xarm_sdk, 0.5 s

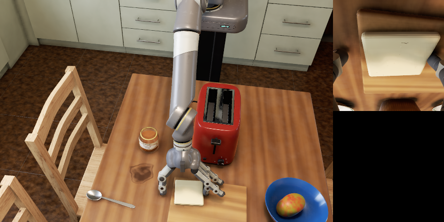R 842 14 802, 33 11 -94, -10 99 9, 124, tips 0 -75 176, 30 124 158, 0 72 178, -30 124 158. Camera 1473 51 1849, -68 -11 -72, -16 99 0
arm.set_servo_cartesian([841.6, 13.9, 802.2, 174.8, 19.9, -176.0])
arm.set_gripper_position(692)
arm.move_thumb(0.0, -75.0, 176.3)
arm.move_index(30.3, 123.6, 158.1)
arm.move_middle(0.0, 72.4, 178.4)
arm.move_ring(-30.3, 123.6, 158.1)

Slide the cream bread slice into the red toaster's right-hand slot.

arm.set_servo_cartesian([843.6, -5.1, 801.8, 174.4, 19.8, -176.2])
arm.set_gripper_position(572)
arm.move_thumb(0.0, -62.8, 176.3)
arm.move_index(30.3, 125.2, 156.4)
arm.move_middle(0.0, 62.8, 178.2)
arm.move_ring(-30.3, 125.2, 156.4)
